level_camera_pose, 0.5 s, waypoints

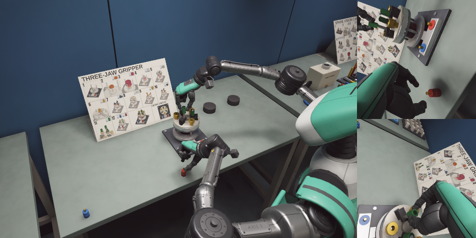R 36 657 904, -1 100 -1, -100 -1 3, 3, tips 16 32 124, 16 57 126, 7 44 66, -10 42 59, -22 40 53. L 42 775 700, -45 89 -10, 23 0 -97, 19, tips 15 -23 124, 15 -70 125, 7 -44 74, -10 -40 66, -22 -39 59. Base. Camera 840, 1 62 78, 100 -2 0
R509664476499600499400499503003t500500500i500500500m500500500r500500500l500500500 L511694425455589490523500403019t500500500i500500500m500500500r500500500l500500500 B500500500

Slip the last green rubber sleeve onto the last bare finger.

R509665476499600499400499503000t501507498i501493498m500500501r501499500 L511694425455589489524500403019 B501501500
